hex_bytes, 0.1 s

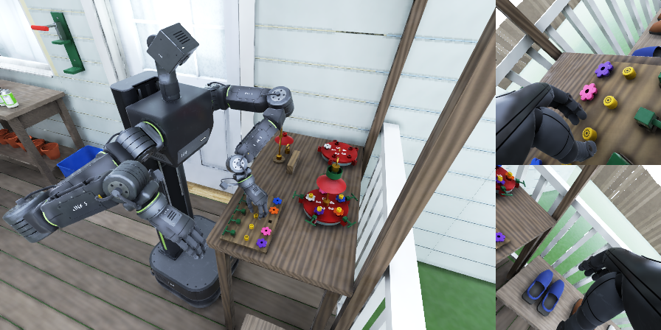R -150 526 368, 0 100 0, 95 0 -33, 81, tips 13 -10 103, 18 89 104, 3 90 105, -11 90 102, -24 88 86. L 30 735 636, 4 100 -4, -75 6 66, 29, tips 13 -18 104, 20 -60 106, 6 -61 105, -8 -34 55, -18 -33 50. Base. Camera 774, 0 62 78, 100 0 0

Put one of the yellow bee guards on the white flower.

8008008008008008000008008008008008008008008008008008008008008008008027FE80A800800800B658008008008007F2804800800800800800800800800800800800800
